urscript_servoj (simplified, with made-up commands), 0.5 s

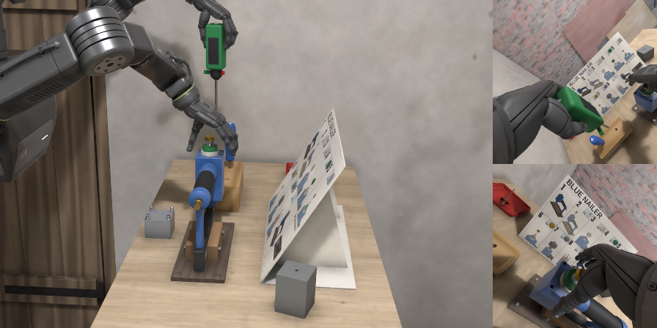R joints 122 2 -114 99 80 -67 99, 498 86 1012, 0 0 -100, 100 0 0, 81, tips 13 -10 103, 17 89 104, 3 90 105, -11 90 102, -24 88 86. L joints 148 60 -115 103 105 -77 32, 485 268 1216, 0 -5 -100, -99 17 0, 36, tips 13 -17 104, 16 -65 106, 3 -66 105, -10 -59 102, -23 -61 92. Torso joints 679. Base. Camera 661 -1251 1463, -6 94 -34, 100 7 2
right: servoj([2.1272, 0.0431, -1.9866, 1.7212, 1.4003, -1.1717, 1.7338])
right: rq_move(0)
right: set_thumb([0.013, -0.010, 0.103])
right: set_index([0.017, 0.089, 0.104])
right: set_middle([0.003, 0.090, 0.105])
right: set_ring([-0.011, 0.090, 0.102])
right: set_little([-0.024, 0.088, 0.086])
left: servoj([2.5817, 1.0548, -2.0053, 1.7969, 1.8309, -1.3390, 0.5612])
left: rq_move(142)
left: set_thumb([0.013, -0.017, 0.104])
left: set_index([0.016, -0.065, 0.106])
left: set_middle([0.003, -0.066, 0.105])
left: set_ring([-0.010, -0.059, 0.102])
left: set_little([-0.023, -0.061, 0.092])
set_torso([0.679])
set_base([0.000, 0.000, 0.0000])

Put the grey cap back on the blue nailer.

right: servoj([2.2347, 0.0810, -1.9056, 1.7416, 1.5220, -1.2381, 1.6682])
left: servoj([2.5842, 1.0541, -2.0036, 1.7957, 1.8329, -1.3420, 0.5610])
left: rq_move(188)
left: set_thumb([0.016, -0.055, 0.088])
left: set_index([0.016, -0.041, 0.100])
left: set_middle([0.004, -0.051, 0.100])
left: set_ring([-0.008, -0.057, 0.102])
